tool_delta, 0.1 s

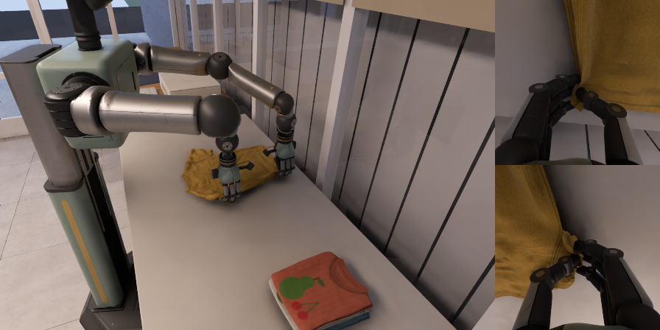R -63 723 883, 0 100 0, 43 0 -90, 0, tips 0 -5 143, 23 1 144, 0 12 148, -23 1 144. L 149 727 1054, 0 100 0, -44 0 90, 1, tips 0 6 142, 23 -5 144, 0 -13 147, -23 -5 144. Base. Camera 754, 0 55 83, 100 -1 0

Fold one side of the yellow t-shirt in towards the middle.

R500505503500500500501t500508497i500500500m500489496r500500500 L500499501499499500499t500493497i500501500m500509497r500501500 B500500500
